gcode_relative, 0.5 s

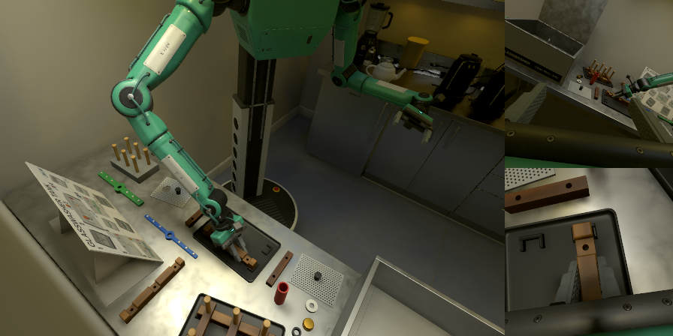R 556 -322 26, 49 27 -83, 49 -87 0, 24. L 467 361 317, 57 -82 -11, -77 -57 29, 110. Base. Camera 977 -518 848, -66 33 -68, 39 92 7

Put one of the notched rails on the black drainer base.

T1 G91 G1 X0.1 Y0.5 Z-0.6 A0.0 B0.0 C0.0 S38.6
